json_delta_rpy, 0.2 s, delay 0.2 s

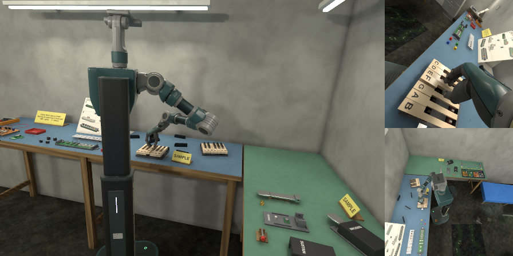R 285 -146 64, -1 0 -100, 33 94 -1, 15, tips 15 32 124, 24 62 125, 6 62 125, -10 41 61, -22 40 56. Base. Camera -1089 -217 590, 95 -13 -28, -12 -99 5

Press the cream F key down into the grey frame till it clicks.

{"arm": {"grip": 0.00, "thumb": {"thumb_x": 0.1, "thumb_y": 3.2, "thumb_z": 0.1}, "index": {"index_x": 0.1, "index_y": -4.2, "index_z": 0.2}, "middle": {"middle_x": 0.0, "middle_y": -4.5, "middle_z": 0.1}}}
